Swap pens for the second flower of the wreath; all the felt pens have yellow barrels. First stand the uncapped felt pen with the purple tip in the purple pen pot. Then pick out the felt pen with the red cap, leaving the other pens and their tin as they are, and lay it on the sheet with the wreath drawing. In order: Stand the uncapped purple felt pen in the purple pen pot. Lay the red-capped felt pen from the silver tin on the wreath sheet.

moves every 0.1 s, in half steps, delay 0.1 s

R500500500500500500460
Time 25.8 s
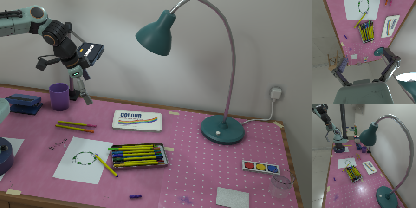C533 R466639472535591522481484597092e388590438

R510492502497494503460
R525480508492482508460
R538470513489474514500
R542468514489470514460
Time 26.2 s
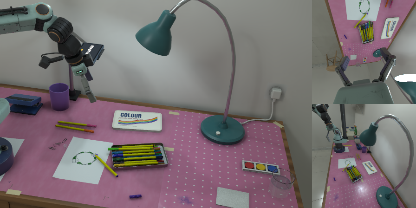C533 R468637473530593521475486596074e391588441

R542468514489470514460
R540470513489468514468
R542472516489466512500
R544484516488460509500
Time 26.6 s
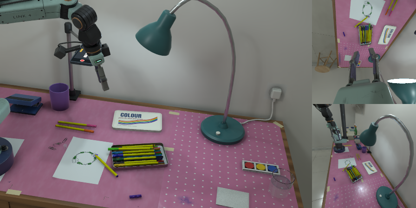C533 R477631475516597519456490589020e405583459

R546496515484454507500
R546512515480446506500
R548530515477436503500
R548552515473428500500
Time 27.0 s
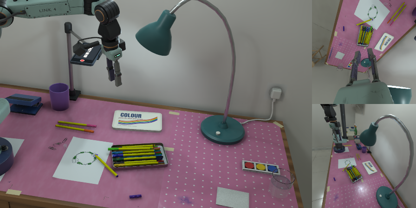C533 R485632478507599512430496571020e417586473

R544570514472422498500
R538584513472420496500
R527596514472420496500
R517604516474422496500
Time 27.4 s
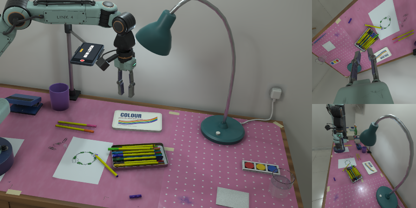C533 R492646481506600498405507529020e423590479

R502614519478424499500
R487618522482428500500
R473618520485434501500
R460616522492442500500
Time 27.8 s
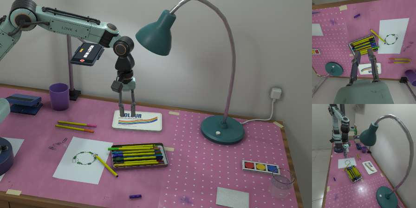C533 R491667484510599489402508483020e425591481

R450612521496448501500
R444608522498454500500
R440606521498458500500
R440604521498460500500
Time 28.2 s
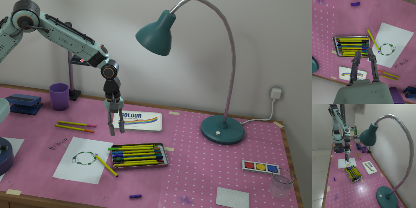C533 R481687488513599490411507455020e426592481

R442598520498464500500
R449586517498468498500
R463562510500476498500
R476538507500486500500
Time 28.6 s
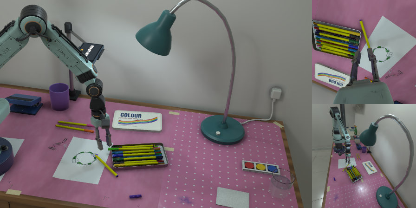C533 R472703491516598492422507437020e431596482

R491516504500494500500
hold
hold
hold
R496520499498500500500
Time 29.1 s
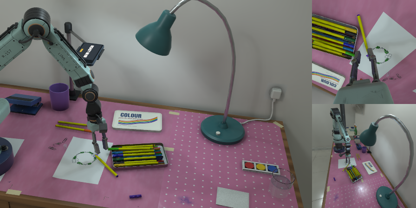C533 R471705492516598492424507435020e432597483

R493538496
R493544496498498500500
R495538497
R498530500
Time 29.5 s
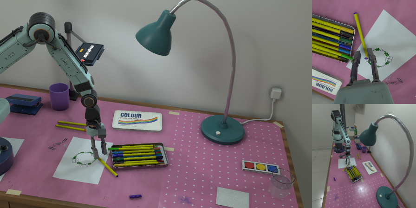C533 R470711491516598491425506435020e435601483

R500524500500500498500
R500516500
hold
hold
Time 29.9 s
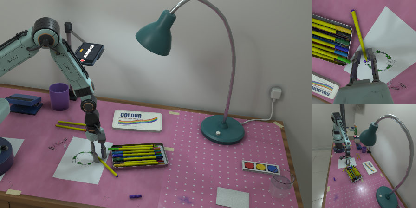C533 R470715491517598491425507435020e437604483

hold
R500500500500500500480
hold
hold
hold
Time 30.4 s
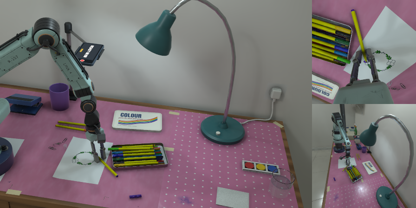C533 R470715491517598491425507435008e437604483

hold
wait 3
R500476502
R496452507502500498500
R486440534516502493500
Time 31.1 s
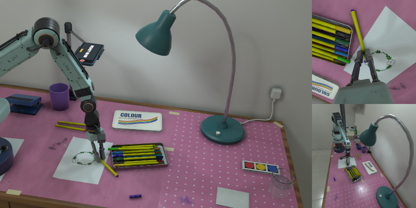C533 R470713491517598491425507435007e435601483

R475448566531502489500
R463460600549504484500
R454468619559504483500
R449468626566504488500
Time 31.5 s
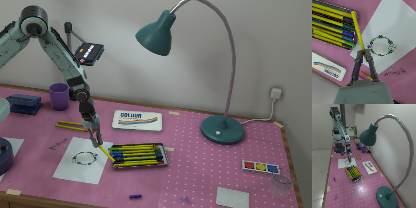C533 R465704504524596511425526439007e428594481

R445460623571504496500
R446450619571502504500
R446442613572502510500
R447436607570500516500
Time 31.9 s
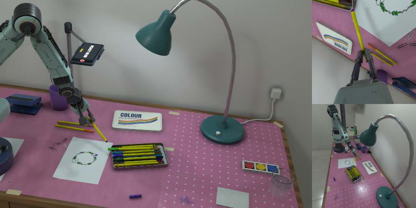C533 R455696526527583548424550457007e427593476

R448432601569498520500
R447430597566496523500
R446428594566496527500
R444428592563496531500
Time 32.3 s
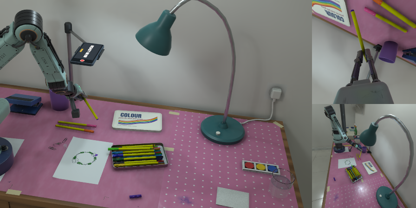C533 R446685544517559579418553478007e431598471

R441430589561494537500
R434436583554492543500e550566495
R430444574546492551500
R427458557530492556500
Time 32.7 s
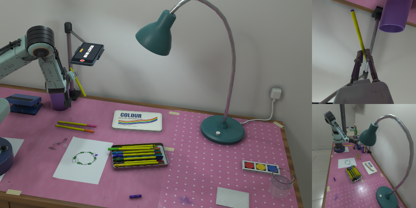C533 R435673559504530595408537492007e439608471

R429472541515490559500
R440484527507490551500
R459492517502492537500
R477496509
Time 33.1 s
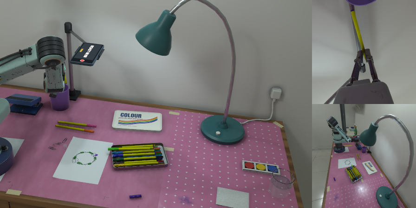C533 R423668567490519598401506489007e442612474

R491498504500498508500
hold
hold
hold
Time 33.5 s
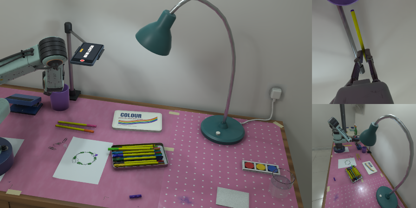C533 R421667568488518598401500488007e443613475

R498524498496500499500
R497546495490500498500
R495568493486500497500
R497576493484500498500
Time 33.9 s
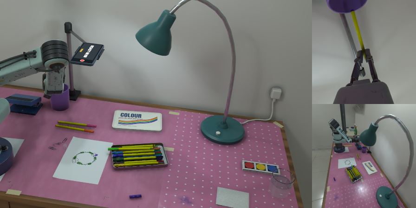C533 R420674567488522597401500488007e445616476

R497570497486500499500
R498560500486500499500
R498552502488500497500
R500548502488500497500
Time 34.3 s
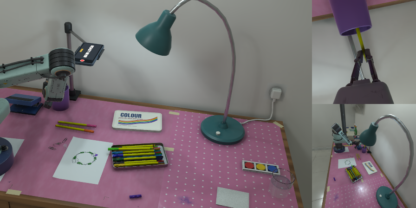C533 R420685567488530595401500488007e447623479

R499546504490500500500
R499540504490500500500
R500528502
hold
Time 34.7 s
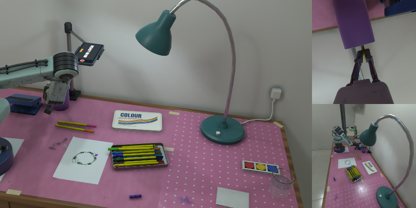C533 R420693567489536593401500488007e449627482

hold
hold
R500500500500500500511
hold
hold
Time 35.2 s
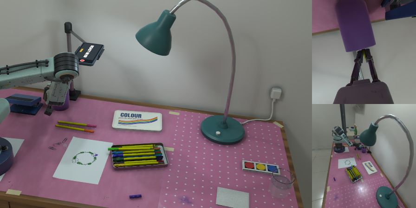C533 R420693567489536592401500488008e449627482

hold
hold
hold
hold
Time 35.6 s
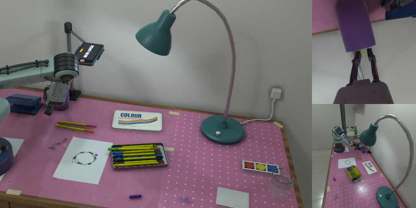C533 R420693567489536592401500488018e449627482

hold
hold
R503490478
R508482457498498498500
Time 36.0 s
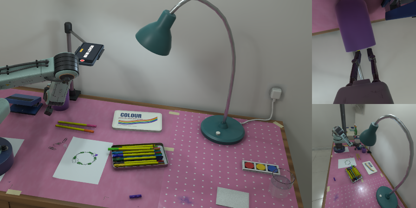C533 R420693566489536592401500488018e449626481

R525476434496496483500
R542474425492492465500
R558476427487486450500
R565478433484482443500
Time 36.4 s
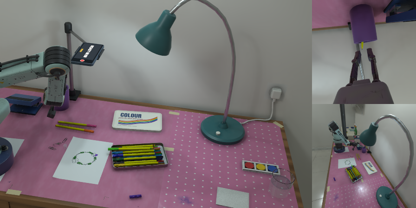C533 R426688554492542590403516483018e443614471

R568482437483480441500
R569482440481480438500
R567484441479478440500
R562484442478476442500
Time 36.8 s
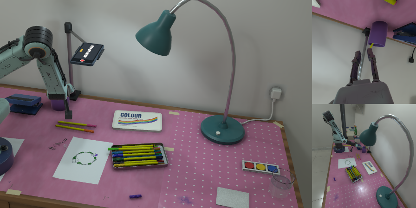C533 R439685543498554584418548468018e433601468

R556486441476474443500
R551486440474474445500
R545488438469472446500
R539488437466472449500
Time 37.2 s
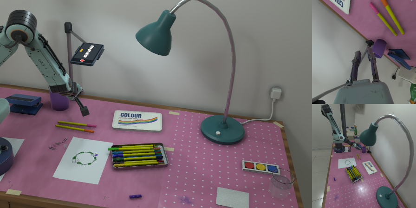C533 R448682532506566575445565447018e424592468

R533490436464472451500
R529490437464470453500
R523492435461470456500
R519492435458470458500
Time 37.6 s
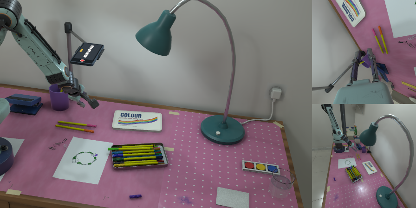C533 R454681521516578560477562425018e415585471

R515494434456470461500
R511496435453468463500
R511496435453468465500
R513498435450468466500
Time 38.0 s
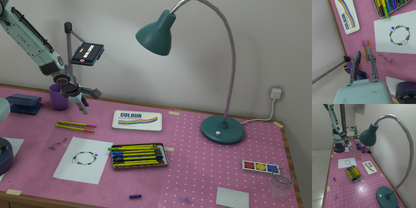C533 R456680509526588541506541409018e407580475

R520504439449468470500
R532510442449468472500
R556522451450470476500
R576532464455472480500
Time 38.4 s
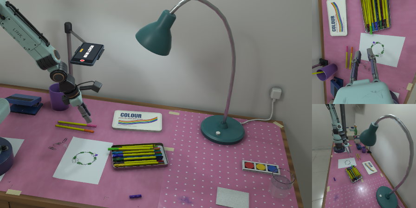C533 R461681498536591519529509405018e406580477

R592542484467478484500
R600546502477486491500
R603550517489494495500
R602550527498498498500
